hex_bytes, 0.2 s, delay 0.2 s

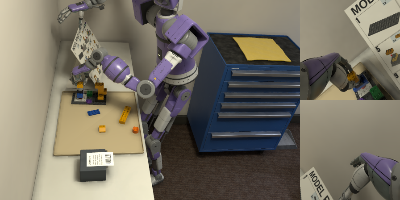R -356 784 1610, -35 92 -19, -82 -39 -42, 96, tips 15 -12 123, 21 106 124, 4 106 125, -13 107 122. L -270 1014 1382, 0 100 0, 100 0 2, 26, tips 14 -27 124, 23 -69 125, 6 -68 125, -10 -43 56. Base. Camera 1990, 7 62 78, 99 -11 0

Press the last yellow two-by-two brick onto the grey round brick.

800800800800800800000800800800800800800800800800800800800800800800800800800ADC7FF8198028027E48018007E5803800800800800800800
